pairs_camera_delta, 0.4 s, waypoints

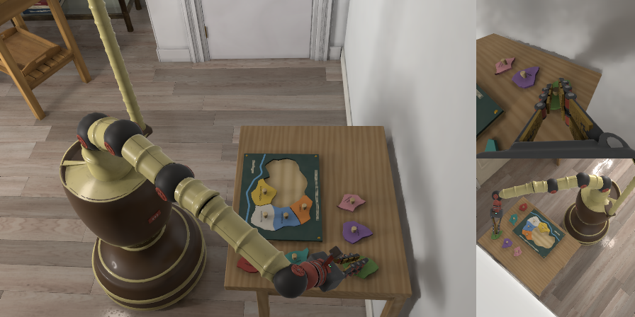R 335 291 1284, 75 -2 66, 52 63 -58, 13. Camera 1239, -8 -63 -77

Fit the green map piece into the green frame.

position x=-3 y=-31 z=-35 rotation rx=+0.1 ry=+0.5 rz=+0.9 grip=-13
